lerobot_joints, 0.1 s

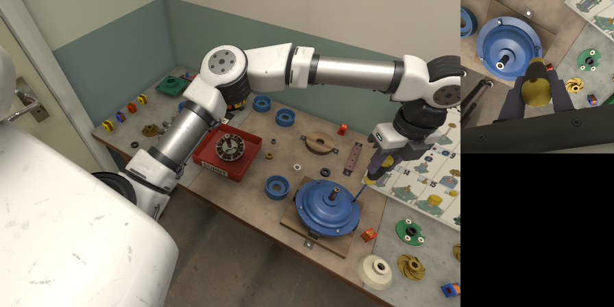R joints -1 114 90 78 66 96 -119, 672 -370 1026, -1 1 -100, 65 -76 -1, 30. Torso joints 574. Base. Camera 199 -266 1499, 54 34 -77, 53 -85 -1
{"j1.pos": -1.0, "j2.pos": 114.1, "j3.pos": 89.6, "j4.pos": 77.8, "j5.pos": 65.9, "j6.pos": 95.9, "j7.pos": -118.8, "grip.pos": 27, "t1.pos": 574.0, "forward.pos": 0.0, "left.pos": 0.0, "turn_left.pos": 0.0}

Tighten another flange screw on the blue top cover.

{"j1.pos": -1.0, "j2.pos": 113.8, "j3.pos": 90.1, "j4.pos": 78.2, "j5.pos": 66.1, "j6.pos": 95.3, "j7.pos": -119.9, "grip.pos": 18, "t1.pos": 574.0, "forward.pos": 0.0, "left.pos": 0.2, "turn_left.pos": 0.0}
